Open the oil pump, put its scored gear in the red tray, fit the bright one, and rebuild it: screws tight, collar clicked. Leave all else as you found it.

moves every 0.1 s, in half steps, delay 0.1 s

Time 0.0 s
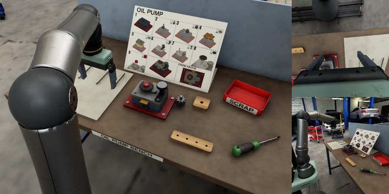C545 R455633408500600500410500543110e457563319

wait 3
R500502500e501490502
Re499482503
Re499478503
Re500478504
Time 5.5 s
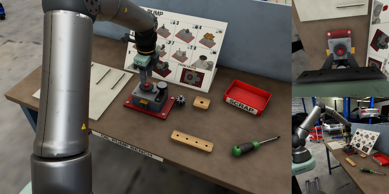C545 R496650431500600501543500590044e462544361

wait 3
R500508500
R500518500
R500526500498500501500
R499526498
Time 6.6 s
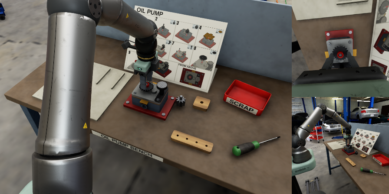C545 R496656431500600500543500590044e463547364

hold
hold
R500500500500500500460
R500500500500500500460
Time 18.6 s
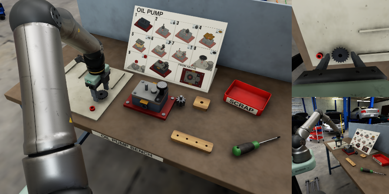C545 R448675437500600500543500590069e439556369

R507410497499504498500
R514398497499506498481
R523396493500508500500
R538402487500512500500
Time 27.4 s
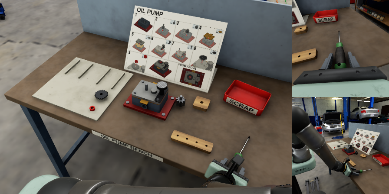C545 R568678354554547570579500439047e540572269

R501498502535500473500
R502498499535500473500
R500498500528500478500
R500498500522500485500
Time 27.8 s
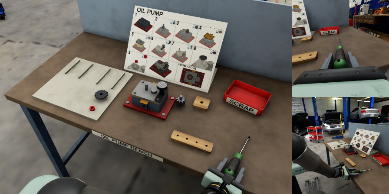C545 R568678354560521577579500439047e543588260

R501498502515500490500
R500500500510500492500
R500500500508500493500
hold
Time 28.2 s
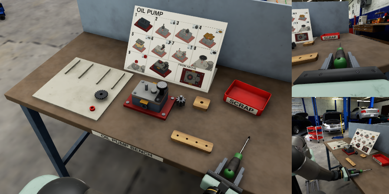C545 R568678354561508579579500439047e544599256

hold
hold
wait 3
R498502501502498499500
R498502501502498499460
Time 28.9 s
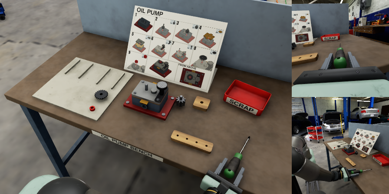C545 R568678354560506580580500440047e544601256

R500502500500500500460
R500500500500500500467
hold
R500500500
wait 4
R500490500
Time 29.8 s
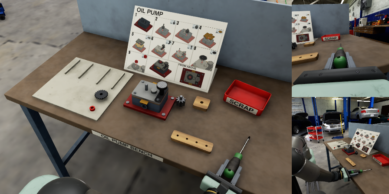C545 R568678354560506580580500440033e544602255

R500476500498500501500
R500454500495500504500
R501434502491500506500e483406505
R499416503487500510500e468368517
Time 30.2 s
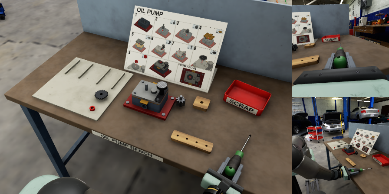C545 R568673354560508579580500440033e543595255

R494404507480498514500
R488400513476496516500
R482404520474496515500e408342539
R477408528473496513500e399368527
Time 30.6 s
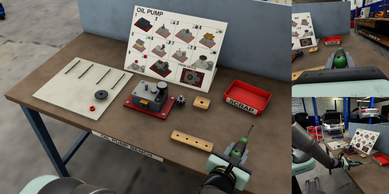C545 R567653356557525578581500441033e531562261

R470412538471492514500e395392518
R462418545470490512500e397410521
R453424551470488512500e403424532
R447432557472486511500e409434547
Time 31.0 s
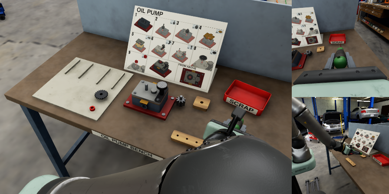C545 R561633364550548572584495445033e509536268

R445438562471484509500e414444560
R441446568472484507500
R438452572473484508500
R439460574473484508500e431472581
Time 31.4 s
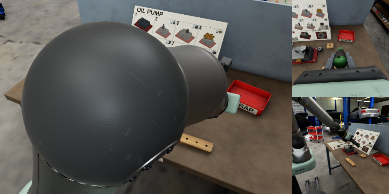C545 R548620377538567564590491457033e489523281

R439464574472482507500e442482581
R440468571476484505500e463492564
R447474562478486504500
R449478561479486506500
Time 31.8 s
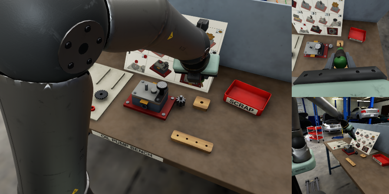C545 R535612393526581553595489470033e477519297

R442480570475484508500
R439484574474484506500
R441488568476486505500e535518561
R443492563479486506500e516518569
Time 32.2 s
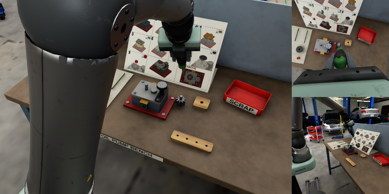C545 R523607408517590539598489484033e483521306

R440494567479486506500e510522580
R436496572477484507500e508530591
R434498578475484508500e508538602
R432500578472484507500e507548609
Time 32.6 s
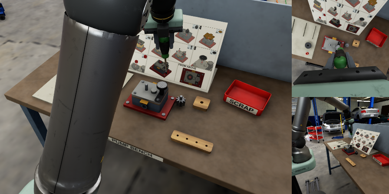C545 R510606423508597524600493496033e487526323

R435508575474484506500e505558610
R441522568477484507500e492562604
R457532549484488504500e486550579
R472538528492494501500e492532546
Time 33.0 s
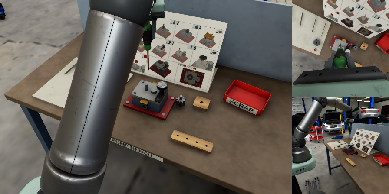C545 R496608439501600504600499509033e487538347

R489532511496498501500e498516522
R499524503e495506510
R500516500e493500503
R500510500e492498501
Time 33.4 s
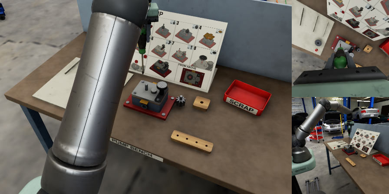C545 R493615443500600500599500512033e486543354

Re494498502
R500502500
hold
hold
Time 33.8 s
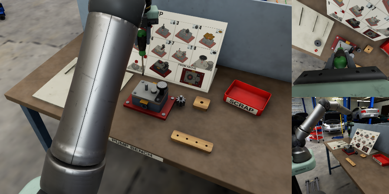C545 R493617443500600500599500512033e485543354

hold
R500508500
R500518500
R498526501
R498526501
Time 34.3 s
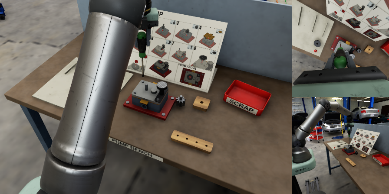C545 R493619443500600500599500512033e485543355

R500522500e490502506
R500518500e487500505
R500514500
R500514500
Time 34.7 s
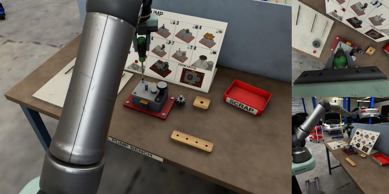C545 R492624443500600500599500512033e483544356

R500508500
R500506500
hold
hold
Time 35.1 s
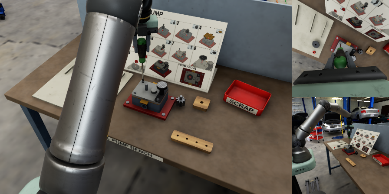C545 R492625443500600500599500512033e483544356

R500506500500452500500
R500506500500404500500
R500506500500388500500
R500506500500388500500e531510496
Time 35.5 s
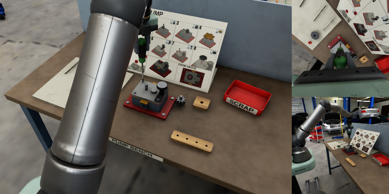C545 R492625443500600500584500555033e485544356

R502506499500388500500
R502504499501386502500
R502504499500386500500
R500504500500386500500e532514498
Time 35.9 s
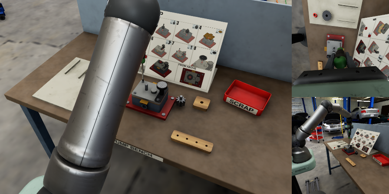C545 R492625443500600500514500599033e491546355

R502504499500386500500
R502504499500386500500
R502504499500388500500e530518499
R502504499500388500500
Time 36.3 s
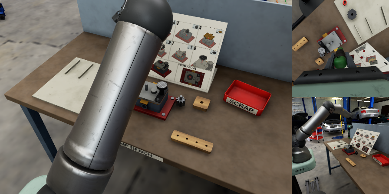C545 R492625443500600500434500575033e497548354

R502504499500386500500
R502504499500386500500e533524502
R503504501500386500500
R503504501498388501500
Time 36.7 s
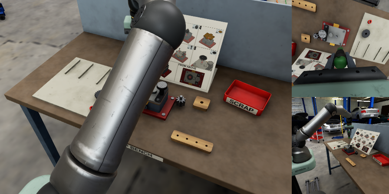C545 R493625443500600500400500499033e503553354

R501504502500388500500
R500504500500386500500e527526502
R502504499500386500500
R503504501500388500500
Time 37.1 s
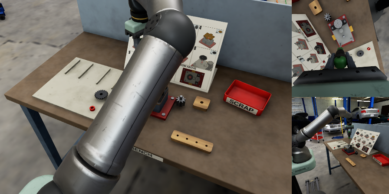C545 R493625443500600500435500424033e508557354

R501504502500388500500e523528504
R501504502500386500500
R500504500500386500500
R500504500501394502500e520526503
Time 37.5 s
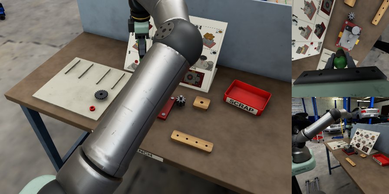C545 R493625443500600500516500401033e512563355

R502496499501434502500
R502488499500486500500
R500488500500544500500
R500494500500590500500e487482499
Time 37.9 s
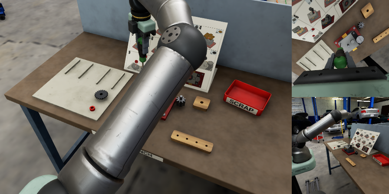C545 R493623443500600500539500408033e514564355

R500500500500608500500
R499500498500610500500
R499498498500612500500e481478497
R500498500500612500500
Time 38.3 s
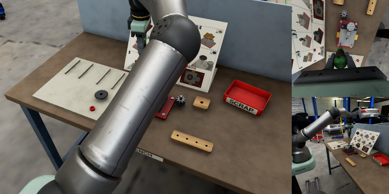C545 R493623443500600500468500405033e511560354

R502500499498612501500
R500500500500612500500
R500500500500612500500e481480497
R497500499500612500500
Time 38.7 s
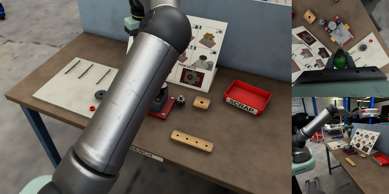C545 R493624443500600500404500473033e505554354

R499500498500612500500
R498498501500612500500
R500498500500612500500e478484500
R500500500500612500500
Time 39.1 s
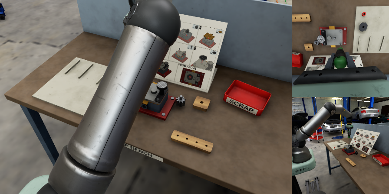C545 R493623443500600500416500555033e499550354

R500502500500612500500
R498500501500612500500
R498498501500612500500e477488501
R500498500500612500500
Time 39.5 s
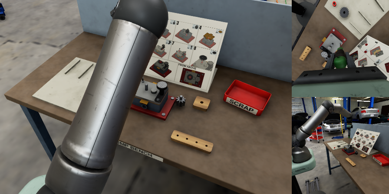C545 R492624443500600500487500599033e494547354

R500500500500612500500
R499500503502612499500
R501500502501612497500e477492502
R502500499500604500500
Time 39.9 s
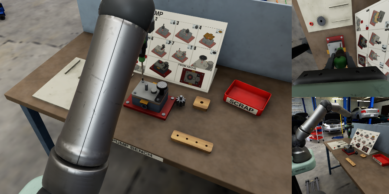C545 R492624443500600500558500582033e489545355

R502506499500564500500
R500512500500522500500
hold
R500504500
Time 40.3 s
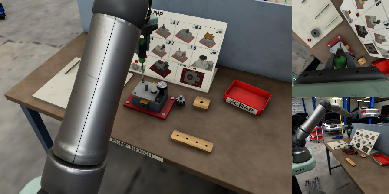C545 R493625443500600500585500553033e486544356

hold
hold
R500504500500452500500
R500504500500404500500
R502504499500388500500e531512496
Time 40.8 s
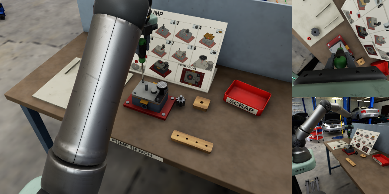C545 R492625443500600500577500564033e487545355

R502504499500386500500
R502504499500386500500
R502504499500386500500
R502504499500386500500e533516498
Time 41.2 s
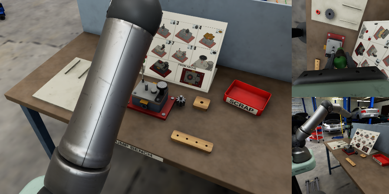C545 R492625443500600500503500600033e492547355

R502504499500384500500
R502504499500384500500
R502504499500386500500
R502504499500386500500e532522500
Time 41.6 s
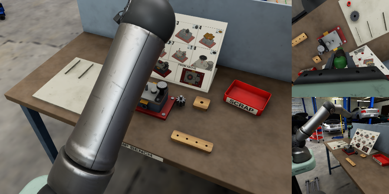C545 R492625443500600500426500567033e498550354

R502504499500386500500
R503504501500386500500
R503504501500386500500e529524503
R501504502500384500500
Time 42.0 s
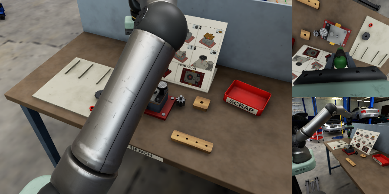C545 R493625443500600500401500489033e504554354

R503504501500384500500
R500504500500386500500e527528502
R500504500500386500500
R503504501501386502500
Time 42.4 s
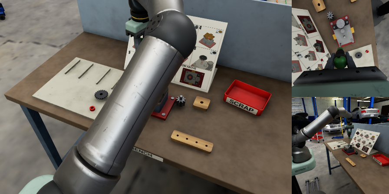C545 R493625443501600500443500418033e509559354

R501504502500386500500
R501504502500384500500e521530505
R500504500500392500500
R502496499501434502500
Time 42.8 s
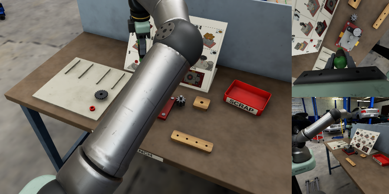C545 R493625443501600500526500403033e513564355

R502488499501484502500
R500488500500542500500
R500494500500588500500e488482498
R500500500500608500500
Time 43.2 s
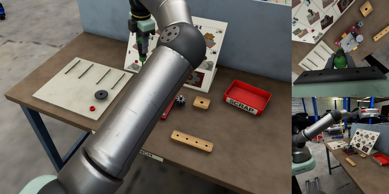C545 R493623443500600500530500405033e513563355

R502500499500612500500
R499498498500612500500e481478497
R499498498500612500500
R502500499498612501500
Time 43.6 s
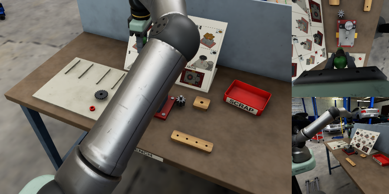C545 R493623443500600500458500409033e510559354

R500500500500612500500e480480499
R500500500500612500500
R499500498500612500500
R497498499500612500500
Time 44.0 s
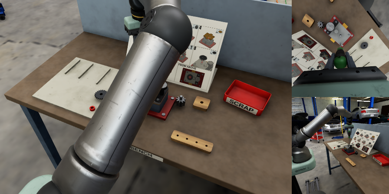C545 R493624443500600500404500473033e505555354

R498500501500612500500e478484498
R500500500500612500500
R500500500500612500500
R498498501500612500500
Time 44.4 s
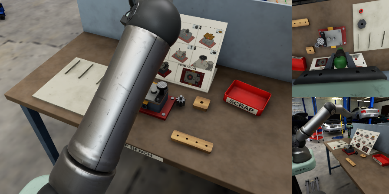C545 R493624443500600500417500555033e500550354

R498498501500612500500e477488501
R500500500500612500500
R500500500500612500500
R498500501500612500500
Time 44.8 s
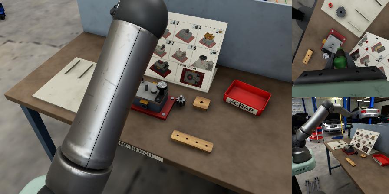C545 R493624443500600500487500599033e494547354

R501500502500612500500e477490502
R501500502502612499500
R501502502500604500500
R498506501500564500500
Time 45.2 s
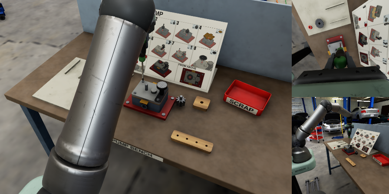C545 R493624443500600500566500575033e488545355

R502510499
R501508497500502500500
R500506500
hold
